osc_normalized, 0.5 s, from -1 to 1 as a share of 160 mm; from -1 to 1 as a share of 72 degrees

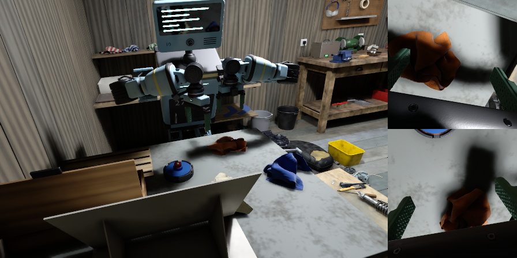R 510 -52 184, 0 1 -100, -90 -44 -1, 110. L 347 148 167, -4 0 -100, -10 99 1, 110. Base. Camera 1360 -221 558, -90 16 -42, 20 98 -7

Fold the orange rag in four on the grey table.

[-0.001, 0.001, 0.004, 0.000, 0.000, 0.000, -1.00, 0.005, -0.016, -0.107, 0.001, 0.000, 0.186, -0.17, 0.000, 0.000, 0.000]
